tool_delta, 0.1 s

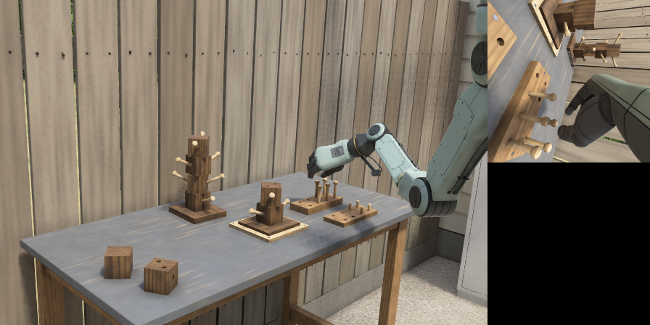R 272 459 1713, -22 63 74, -96 0 -29, 13, tips 20 34 149, 21 79 150, 8 53 90, -13 48 79. Camera 569, 1 24 97, 100 -4 0

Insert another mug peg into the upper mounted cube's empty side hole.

R509494520500501501501t500500500i500500500m500500500r500500500
